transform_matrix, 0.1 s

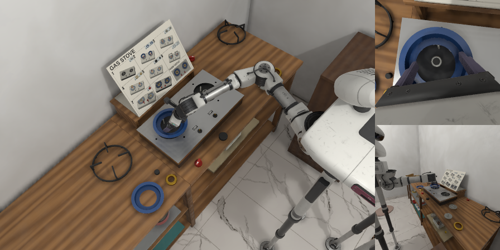R 826 278 926, 48 17 -86, 42 -91 5, 101. Base. Camera 89 754 2263, 42 -33 -85, -69 -72 -6
matrix: 0.771 0.421 0.478 0.826 0.387 -0.905 0.174 0.278 0.506 0.051 -0.861 0.926; gripper: 0.101
base: 0.000 0.000 0.000

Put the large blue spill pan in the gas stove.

matrix: 0.766 0.421 0.485 0.830 0.388 -0.905 0.174 0.279 0.512 0.055 -0.857 0.924; gripper: 0.104
